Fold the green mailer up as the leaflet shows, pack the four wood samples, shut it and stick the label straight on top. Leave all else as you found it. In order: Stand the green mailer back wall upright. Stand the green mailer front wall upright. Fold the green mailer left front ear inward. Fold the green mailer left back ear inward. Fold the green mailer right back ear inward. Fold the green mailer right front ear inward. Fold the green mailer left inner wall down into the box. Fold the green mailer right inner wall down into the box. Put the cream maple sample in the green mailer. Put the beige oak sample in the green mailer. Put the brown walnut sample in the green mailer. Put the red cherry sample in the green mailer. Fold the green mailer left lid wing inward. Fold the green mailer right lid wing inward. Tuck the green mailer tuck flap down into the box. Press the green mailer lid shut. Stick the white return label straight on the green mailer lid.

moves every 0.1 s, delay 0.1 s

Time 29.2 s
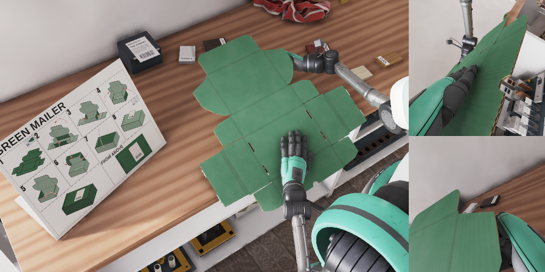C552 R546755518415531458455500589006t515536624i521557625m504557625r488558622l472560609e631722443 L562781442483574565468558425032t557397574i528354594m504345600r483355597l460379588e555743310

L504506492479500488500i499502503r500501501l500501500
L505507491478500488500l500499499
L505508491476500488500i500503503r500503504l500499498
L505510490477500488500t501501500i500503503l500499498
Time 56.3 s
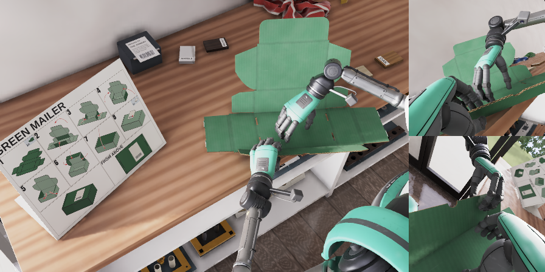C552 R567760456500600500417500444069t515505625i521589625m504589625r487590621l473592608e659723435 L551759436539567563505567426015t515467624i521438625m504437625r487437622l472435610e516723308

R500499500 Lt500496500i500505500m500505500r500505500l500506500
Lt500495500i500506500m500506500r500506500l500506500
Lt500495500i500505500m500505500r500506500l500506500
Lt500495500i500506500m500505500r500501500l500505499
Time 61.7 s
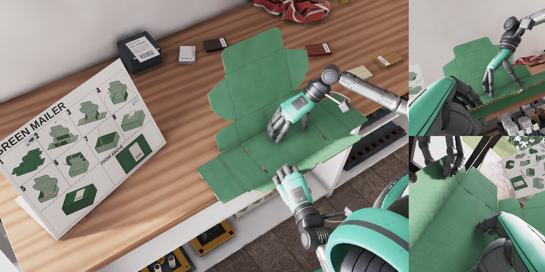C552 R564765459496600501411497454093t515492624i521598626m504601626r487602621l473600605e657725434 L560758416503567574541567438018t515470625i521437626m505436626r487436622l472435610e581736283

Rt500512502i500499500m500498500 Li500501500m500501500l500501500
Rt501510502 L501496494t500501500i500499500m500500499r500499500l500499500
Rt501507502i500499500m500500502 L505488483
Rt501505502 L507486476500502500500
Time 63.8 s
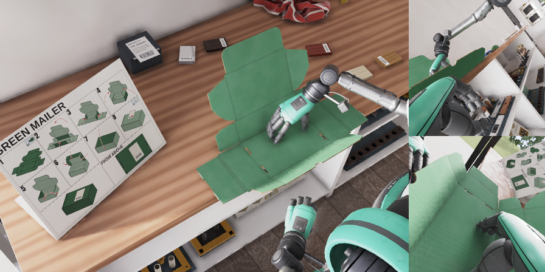C552 R563765459497600501411498454095t514490624i521601626m504600624r487602621l473600605e657725434 L573785401524577559471564429020t516470625i521434626m504436625r487435622l473433610e530727284

Lt542449465i505434473m500428487r496444493l491470494
Lt514445456i504452472m501434476r496435478l488454482
Lt491457466i502477481r498454478l490457476
Lt489477480i501492492l497478485
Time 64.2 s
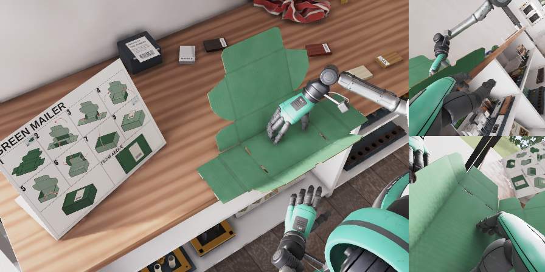C552 R563765459497600501411498454095t514490624i521601626m504600624r487602621l473600605e657725434 L573785401524577559471564429040t570420593i526364605m504365618r484381617l464403604e530727284

Lt493493495m500492492r499491491l501493493
L499500502t496499501r499494494l501497496
L494492508499499500500i500500499
L488480516497499501500i500499498
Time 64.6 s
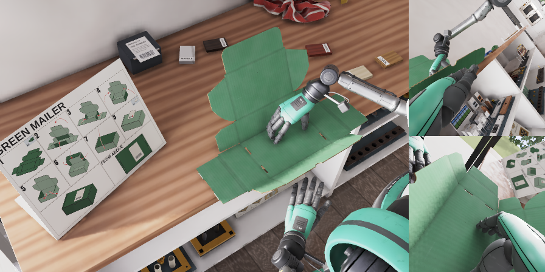C552 R563765459497600501411498454095t514490624i521601626m504600624r487602621l473600605e657725434 L573785401524577559471564429030t558397575i527356597m504348603r482357599l461380588e530727284

L486471521493496503500t499499499i500500499
L487468520490493504500t500499499
L488468522486491504500i500501501r500501500e468482527
L487471526483490505500e467481540
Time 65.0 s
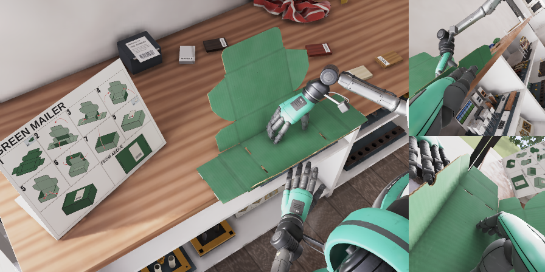C552 R563765459497600501411498454095t514490624i521601626m504600624r487602621l473600605e657725434 L568774407518583553473556422030t556396575i527356596m504347602r483356598l461378586e521723289

L486476529479491505500t501500500r499499498
L487483530476494505500
R503519499 L490490522481498504500t499500500r496498498
Lt497499500r495499498
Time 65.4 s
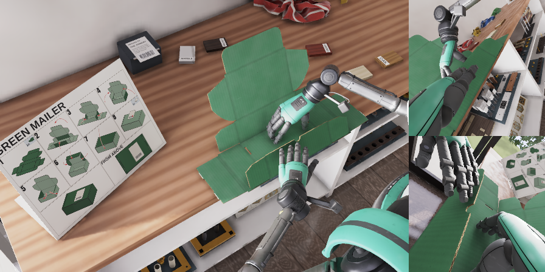C552 R563765459497600501411498454096t514490624i521601626m504600624r487602621l473600605e657725434 L563764417506596529480529406030t557397574i527357597m504347602r485357599l460377585e508715309

R503519499 Lr496499499
Lt499499500r496499499
Lt501500500r496500500
L499502502500500500500r496499499
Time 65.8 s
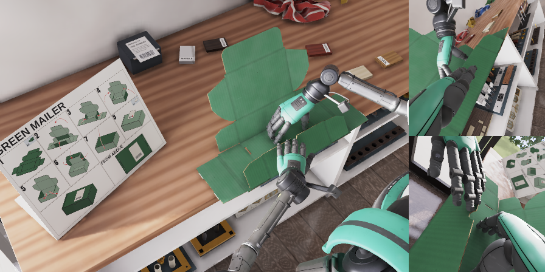C552 R563765459497600501411498454096t514490624i521601626m504600624r487602621l473600605e657725434 L562763418504598521479522405029t554396575i527357597m504347602r483355597l460377585e507713314

L501504495507501498500t499500500
L504507486513503496500t500500499
L505510480516504495500t501500500
L507512478514505496500t501500500
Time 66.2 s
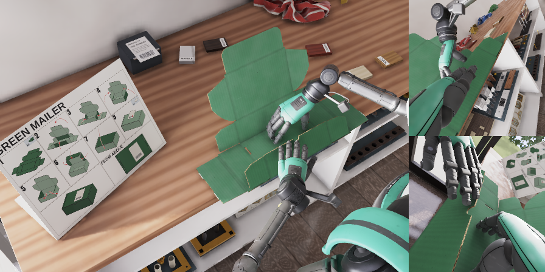C552 R563765459497600501411498454096t514490624i521601626m504600624r487602621l473600605e657725434 L563764416507595531478532408029t555396574i527357597m504347602r481354595l460377585e508714307

L510513477509506497500
L510513478504506498500r499503503
L506510487t501500500r499503504
L501506496499501499500r500506508
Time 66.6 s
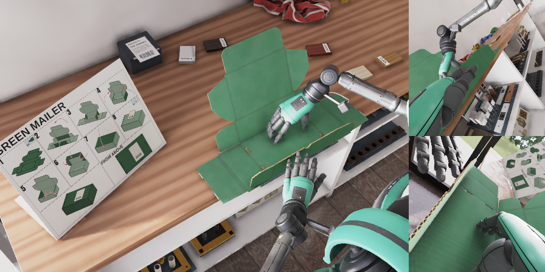C552 R563765459497600501411498454096t514490624i521601626m504600624r487602621l473600605e657725434 L567767406514588545472547417029t556396574i527357597m504347602r480350591l460377585e513716293

L499504501499500499500r500507509
hold
Lt499500500r500508510
L499503500r500508510
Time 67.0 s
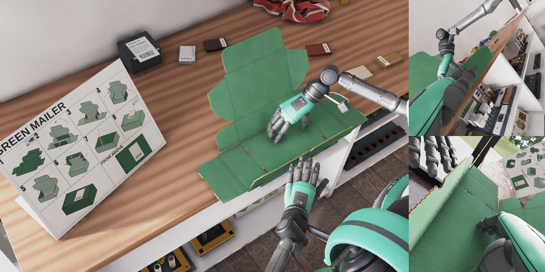C552 R563765459497600501411498454096t514490624i521601626m504600624r487602621l473600605e657725434 L568768405515587546471549418030t557396574i527357597m504347602r481351592l460377585e513717291

L501498493498499499500r500509511
L501493484498499497500r500509511
L493491477494496490500r499508508
L485489474489492482500r500499498
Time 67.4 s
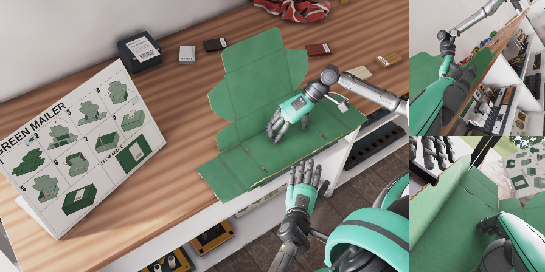C552 R563765459497600501411498454096t514490624i521601626m504600624r487602621l473600605e657725434 L569766401516587546473549417030t556396574i527357597m504347602r482358602l460377585e514715287

L481490473487491478500r501498497
L481490476488491479500r501494494
L488494486492494486500
hold
